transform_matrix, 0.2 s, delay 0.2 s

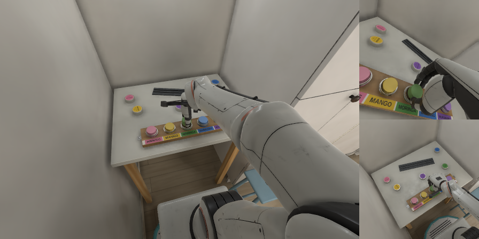R 484 -23 79, -1 0 -100, 98 -22 -1, 39, tips 22 35 176, 34 95 179, 9 96 178, -14 60 81, -31 59 74. Camera 17 137 622, 65 -17 -74, -25 -97 0
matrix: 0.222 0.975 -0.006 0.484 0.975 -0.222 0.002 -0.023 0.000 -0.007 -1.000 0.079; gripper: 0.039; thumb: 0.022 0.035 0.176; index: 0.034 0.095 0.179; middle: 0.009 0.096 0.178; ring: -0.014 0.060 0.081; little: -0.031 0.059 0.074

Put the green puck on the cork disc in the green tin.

matrix: 0.222 0.975 -0.007 0.485 0.975 -0.222 0.001 -0.022 0.000 -0.007 -1.000 0.065; gripper: 0.024; thumb: 0.023 0.041 0.175; index: 0.033 0.090 0.177; middle: 0.009 0.095 0.177; little: -0.030 0.058 0.075
